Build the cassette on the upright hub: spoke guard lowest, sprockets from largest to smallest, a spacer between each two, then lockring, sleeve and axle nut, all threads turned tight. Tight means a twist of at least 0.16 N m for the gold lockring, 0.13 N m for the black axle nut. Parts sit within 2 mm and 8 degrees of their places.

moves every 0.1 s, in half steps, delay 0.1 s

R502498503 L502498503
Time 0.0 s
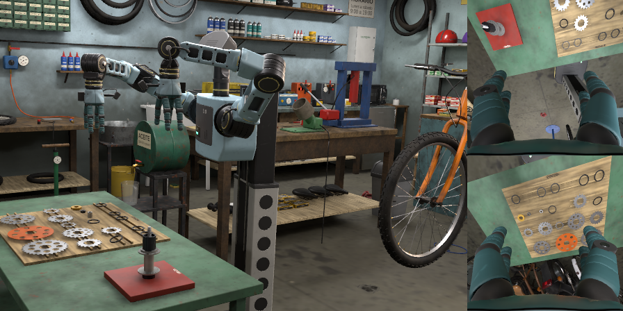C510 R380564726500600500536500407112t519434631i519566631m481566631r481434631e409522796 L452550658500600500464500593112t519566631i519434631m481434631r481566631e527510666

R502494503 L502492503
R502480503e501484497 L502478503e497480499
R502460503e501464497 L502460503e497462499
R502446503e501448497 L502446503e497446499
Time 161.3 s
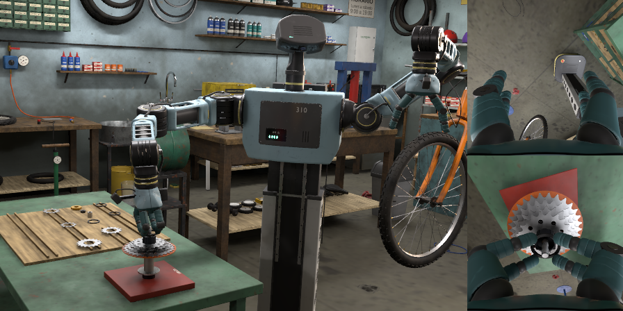C510 R448616594507600503465500594019t519483609i519518610m481518610r481483609e439549669 L621538608500600500403500524112t519566631i519434631m481434631r481566631e658499673

R498508501
R499506503498500501500
R502504503
R505502504
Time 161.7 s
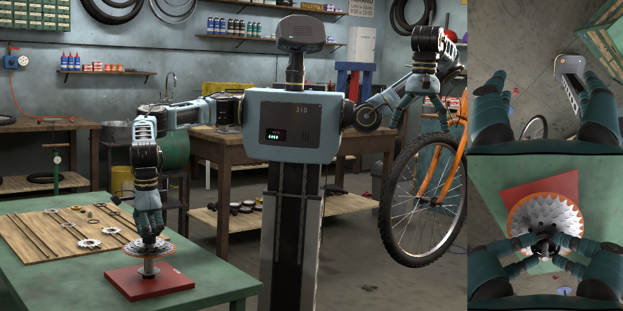C510 R448618594506600502465500594019t519483609i519518610m481518610r481483609e439550669 L621538608500600500403500524112t519566631i519434631m481434631r481566631e658499673

R505500504498500504500
R504500502495500508500
R501502502495500512500
R501502502495500512500
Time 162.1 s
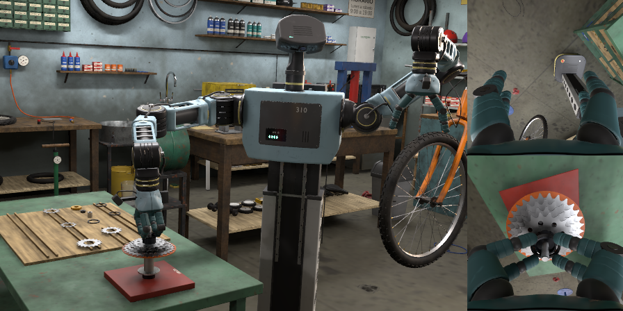C510 R449618594503600500465501594019t519483609i519518609m481518610r481483609e438550670 L621538608500600500403500524112t519566631i519434631m481434631r481566631e658499673

Ri500494496m500496498
hold
hold
hold
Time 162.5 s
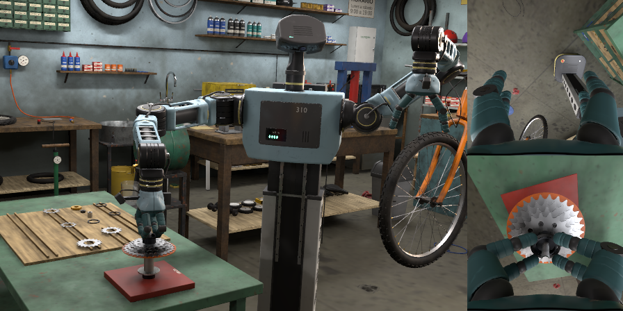C510 R449618594499600499465501594019t519483609i519518609m481518610r481483609e438550670 L621538608500600500403500524112t519566631i519434631m481434631r481566631e658499673

R499506503
R499514503
R499520503
R499518503t500503498i500495497m500497498r500503498
R499512503t500501499i500498499m500499499r500501499
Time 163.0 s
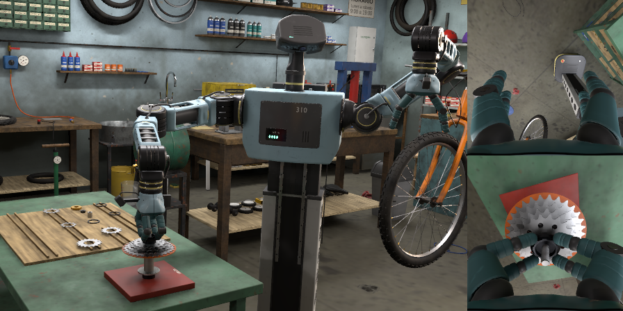C510 R448621594499600499465501594019t519483609i519518609m481518610r481483609e438551669 L621538608500600500403500524112t519566631i519434631m481434631r481566631e658499673

Rt500499500i500501500m500501500r500499500
Rt500496500i500504500m500504500r500496500
Rt500494500i500506500m500506500r500494500
Ri500504500
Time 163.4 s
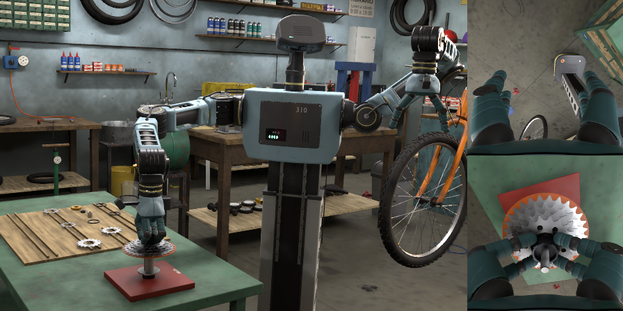C510 R448622594499600499465501594023t519480609i519520610m481520610r481481609e438551669 L621538608500600500403500524112t519566631i519434631m481434631r481566631e658499673

hold
hold
R501496502
R501484502
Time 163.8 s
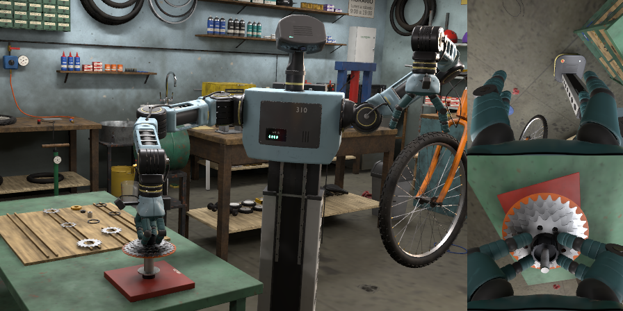C510 R448622594499600499465501594030t519476609i519523610m481524610r481477609e438551669 L621538608500600500403500524112t519566631i519434631m481434631r481566631e658499673

R501470502
R499450503
R499434503
R499424503
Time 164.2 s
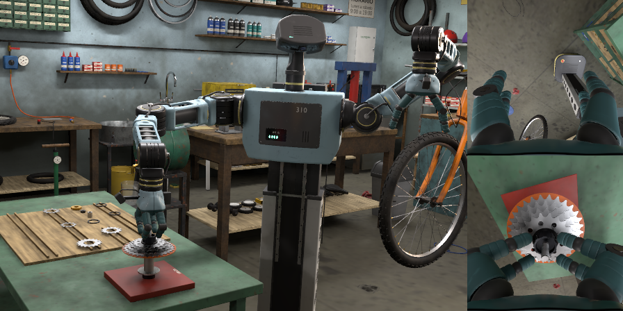C510 R448615594499600499465501594030t519476609i519523610m481524610r481477609e437548670 L621538608500600500403500524112t519566631i519434631m481434631r481566631e658499673

R499420503e497466502
R499426503e497464499
R501436502e499470498
R501460502
